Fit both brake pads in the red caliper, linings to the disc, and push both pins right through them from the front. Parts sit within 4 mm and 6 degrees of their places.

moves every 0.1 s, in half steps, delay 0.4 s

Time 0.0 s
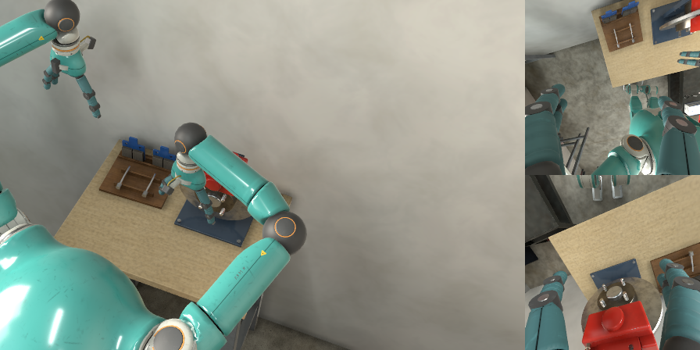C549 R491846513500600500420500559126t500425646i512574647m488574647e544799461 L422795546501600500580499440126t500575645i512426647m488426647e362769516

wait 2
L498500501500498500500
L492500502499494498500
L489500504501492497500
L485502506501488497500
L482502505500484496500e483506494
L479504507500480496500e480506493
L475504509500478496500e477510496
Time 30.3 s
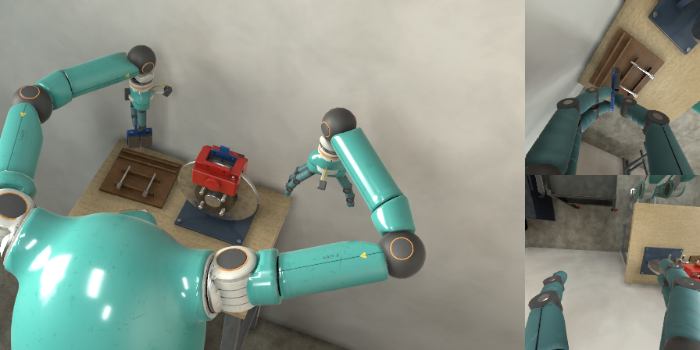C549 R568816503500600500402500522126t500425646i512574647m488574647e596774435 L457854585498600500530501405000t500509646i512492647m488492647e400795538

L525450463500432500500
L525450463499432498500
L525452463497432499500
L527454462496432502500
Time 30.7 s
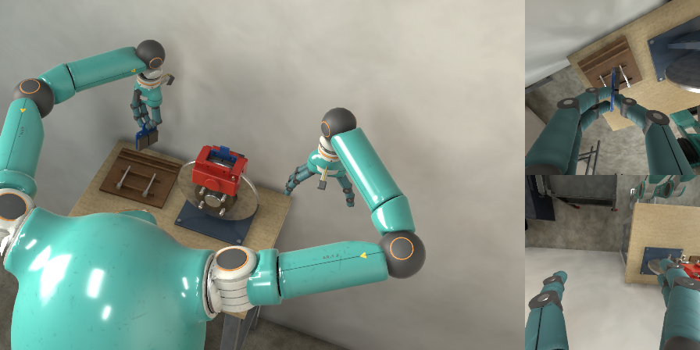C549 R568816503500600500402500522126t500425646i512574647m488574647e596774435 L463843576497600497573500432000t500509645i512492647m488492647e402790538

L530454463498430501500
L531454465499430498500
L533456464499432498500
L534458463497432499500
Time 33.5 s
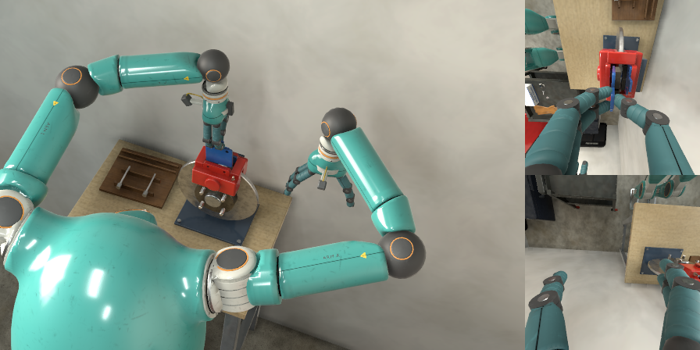C549 R568816503500600500402500522126t500425646i512574647m488574647e596774435 L509816538512599496533499594000t500509646i512492647m488492647e429772531

L504506498502500504500
hold
hold
hold
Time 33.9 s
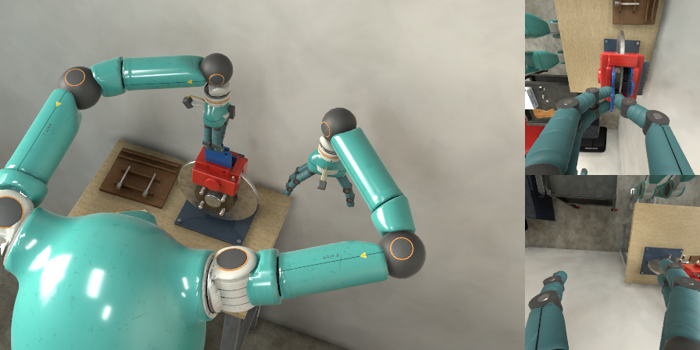C549 R568816503500600500402500522126t500425646i512574647m488574647e596774435 L509818537508600497533500594000t500509646i512492647m488492647e431772530

L499500498501500502500
L501504497502500504500
L505510497501500506500
L507518496501500506500
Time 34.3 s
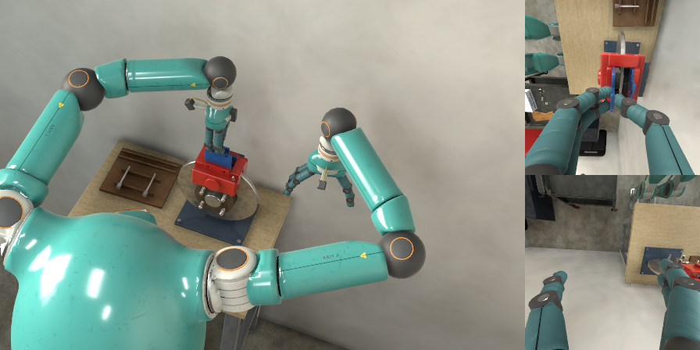C549 R568816503500600500402500522126t500425646i512574647m488574647e596774435 L509819537506600498533500594000t500509646i512492647m488492647e432772529

L505524497501502506500
L504528498
L503530501501500502500
L500530500
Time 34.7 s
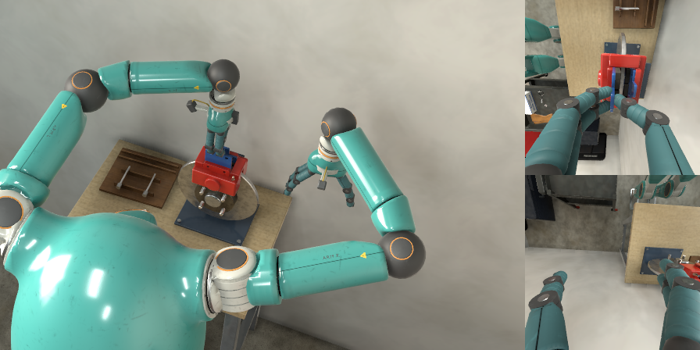C549 R568816503500600500402500522126t500425646i512574647m488574647e596774435 L510820537503600499533500594000t500509646i512492647m488492647e434772529

L500526500
L500518500
L499512498
hold
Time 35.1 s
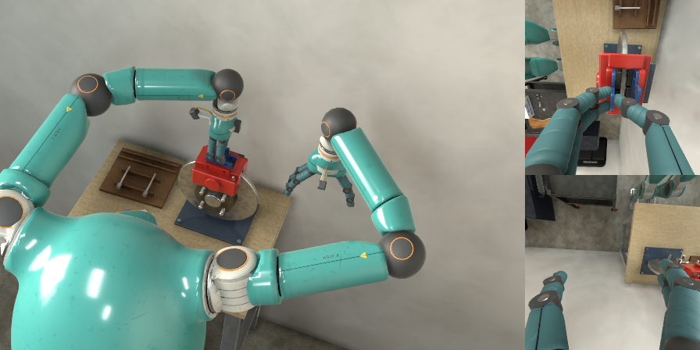C549 R568816503500600500402500522126t500425646i512574647m488574647e596774435 L511827537500600500534500594000t500509646i512492647m488492647e436775529

hold
hold
Lt500493497i500505498m500505498
L502500499t500501500i500501500m500501500
